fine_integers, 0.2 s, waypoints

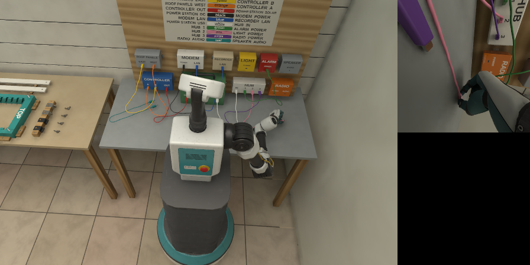R 482 -516 834, 19 -77 -62, 98 21 3, 0, tips 14 36 124, 18 58 126, 7 43 69, -10 40 62, -21 40 56. Base. Camera -655 -34 2168, 60 2 -80, 6 -100 1
48188,-51587,83426,14755,17996,-6813,0,1400,3613,12373,1826,5811,12636,664,4337,6948,-977,4016,6204,-2073,3985,5552,0,0,0

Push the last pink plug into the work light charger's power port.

48023,-51488,82893,14876,18123,-6795,0,1721,5147,11844,1953,3858,11861,665,4339,6465,-972,4102,5770,-2106,4062,5247,30,-70,-4
